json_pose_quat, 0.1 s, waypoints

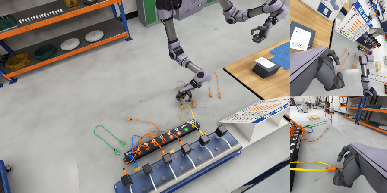R 471 -411 44, 38 -37 -85, -79 -61 -9, 12, tips 15 27 108, 23 65 109, 5 44 74, -11 40 66, -27 38 59. L 455 201 272, -49 -85 -18, -67 24 70, 12, tips 15 -28 109, 23 -65 110, 5 -44 74, -11 -40 66, -27 -38 59. Base. Camera 861 -862 893, -56 24 -79, 54 83 -13
{"right": {"position": [0.471, -0.411, 0.044], "rotation": [0.080, 0.857, -0.435, 0.263], "gripper": 0.012, "thumb": [0.015, 0.027, 0.108], "index": [0.023, 0.065, 0.109], "middle": [0.005, 0.044, 0.074], "ring": [-0.011, 0.040, 0.066], "little": [-0.027, 0.038, 0.059]}, "left": {"position": [0.455, 0.201, 0.272], "rotation": [0.636, 0.612, -0.463, 0.082], "gripper": 0.012, "thumb": [0.015, -0.028, 0.109], "index": [0.023, -0.065, 0.110], "middle": [0.005, -0.044, 0.074], "ring": [-0.011, -0.040, 0.066], "little": [-0.027, -0.038, 0.059]}, "base": [0.000, 0.000, 0.000]}

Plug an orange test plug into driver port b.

{"right": {"position": [0.472, -0.408, 0.038], "rotation": [0.082, 0.861, -0.430, 0.261], "gripper": 0.014, "thumb": [0.015, 0.027, 0.109], "ring": [-0.012, 0.041, 0.065]}, "left": {"position": [0.455, 0.201, 0.273], "gripper": 0.013, "index": [0.022, -0.064, 0.110], "middle": [0.005, -0.044, 0.073], "ring": [-0.012, -0.040, 0.066]}}
